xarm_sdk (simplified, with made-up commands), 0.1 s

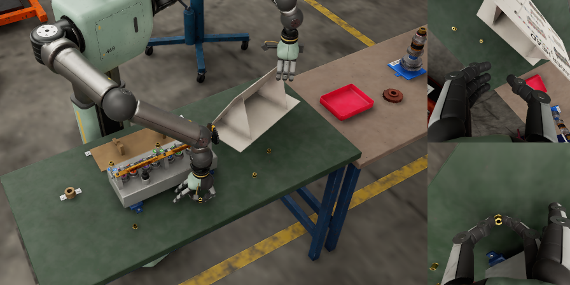R 581 -55 12, -4 -1 -100, -77 -64 4, 8, tips 0 -14 144, 23 90 139, 0 12 146, -23 90 139. L 559 414 317, 1 -1 -100, -60 80 -1, 28, tips 0 24 145, 23 -22 146, 0 -22 146, -23 -23 147. Base. Camera 1395 -801 1438, -49 49 -72, 71 70 0
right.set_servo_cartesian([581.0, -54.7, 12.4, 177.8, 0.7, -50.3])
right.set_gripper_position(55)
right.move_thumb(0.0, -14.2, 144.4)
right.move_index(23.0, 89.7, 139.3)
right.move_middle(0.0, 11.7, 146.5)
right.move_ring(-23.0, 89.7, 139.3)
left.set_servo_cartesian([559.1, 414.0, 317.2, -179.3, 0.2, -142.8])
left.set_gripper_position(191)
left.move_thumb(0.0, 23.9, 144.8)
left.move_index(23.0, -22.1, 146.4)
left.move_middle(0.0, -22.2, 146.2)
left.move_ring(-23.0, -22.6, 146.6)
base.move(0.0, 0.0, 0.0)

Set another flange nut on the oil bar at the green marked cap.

right.set_servo_cartesian([581.5, -54.7, 28.0, 177.8, 0.7, -50.3])
right.set_gripper_position(0)
right.move_thumb(0.0, -2.2, 139.5)
right.move_index(23.0, 84.8, 142.2)
right.move_middle(0.0, -7.4, 137.5)
right.move_ring(-23.0, 84.8, 142.2)
left.set_servo_cartesian([559.0, 414.0, 317.2, -179.3, 0.2, -142.8])
left.set_gripper_position(194)
left.move_thumb(0.0, 23.6, 144.5)
left.move_index(23.0, -21.9, 146.3)
left.move_middle(0.0, -23.1, 146.2)
left.move_ring(-23.0, -22.7, 146.5)
